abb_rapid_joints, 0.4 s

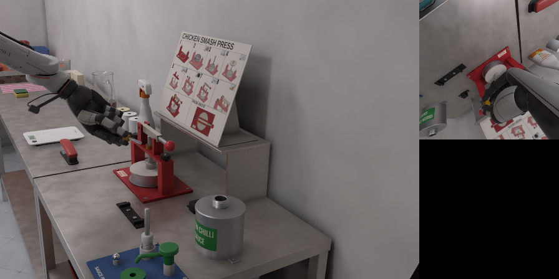R joints -32 -3 123 -73 53 -47, 579 75 203, 57 -78 -27, 39 54 -75, 7, tips 21 51 177, 33 79 179, 8 79 178, -14 61 80, -31 59 72. Torso joints 409. Base. Camera 186 -1100 615, 47 82 -33, 87 -49 2
MoveAbsJ [-31.7,-3.5,122.6,-72.8,53.1,-47.1], vmax, fine, tool0;
g_MoveTo 6.7;
Set_thumb [21.5,51.2,176.5];
Set_index [33.4,79.4,178.8];
Set_middle [8.3,78.9,177.8];
Set_ring [-14.2,61.3,79.5];
Set_little [-31.1,59.2,72.3];
Set_torso [409.1];
Set_base [0.0,0.0,0.0];

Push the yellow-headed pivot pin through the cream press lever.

MoveAbsJ [-35.4,-3.4,125.4,-76.4,52.0,-56.7], vmax, fine, tool0;
g_MoveTo 0.0;
Set_thumb [22.5,65.1,172.1];
Set_index [31.4,70.6,175.8];
Set_middle [8.2,72.0,174.7];
Set_ring [-14.4,61.7,79.2];
Set_little [-30.6,59.2,72.3];
Set_base [-0.1,0.0,0.0];
